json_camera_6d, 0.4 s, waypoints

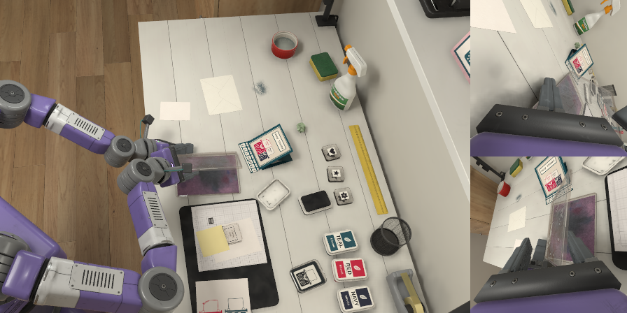R -131 11 1346, 48 -18 86, 30 95 3, 70. L -140 -24 1454, 79 -5 61, 61 18 -77, 0. Camera 1297, 8 -47 -88
{"right": {"position": [-0.131, 0.011, 1.346], "rotation": [0.823, -0.244, -0.513, 0.301, 0.953, 0.030], "gripper": 0.070}, "left": {"position": [-0.140, -0.024, 1.454], "rotation": [0.072, -0.983, -0.170, 0.611, 0.178, -0.772], "gripper": 0.000}}

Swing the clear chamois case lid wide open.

{"right": {"position": [-0.134, -0.003, 1.348], "rotation": [0.802, -0.280, -0.528, 0.320, 0.947, -0.016], "gripper": 0.070}, "left": {"position": [-0.141, -0.027, 1.455], "rotation": [0.072, -0.983, -0.169, 0.611, 0.178, -0.772], "gripper": 0.000}}
